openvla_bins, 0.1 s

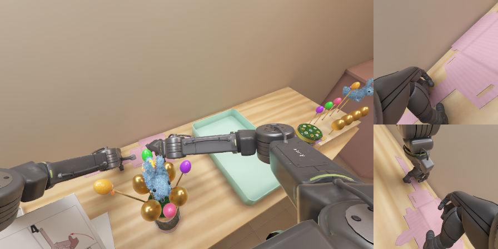R -133 138 715, -10 62 78, -74 -57 36, 31, tips 13 9 91, 13 69 92, 6 37 62, -8 34 55, -18 33 50. L -301 176 768, 0 69 72, 41 66 -63, 25, tips 13 -13 90, 13 -65 91, 6 -37 62, -8 -34 56, -18 -33 50. Base. Head -21 46. Camera 670, 0 -70 -72

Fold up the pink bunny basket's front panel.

128 128 128 128 128 128 99 128 128 128 128 128 128 128 128 128 128 128 128 128 128 128 128 128 128 128 128 128 82 128 128 128 128 128 128 128 128 128 128 128 128 128 128 128 128 128 128 128 128
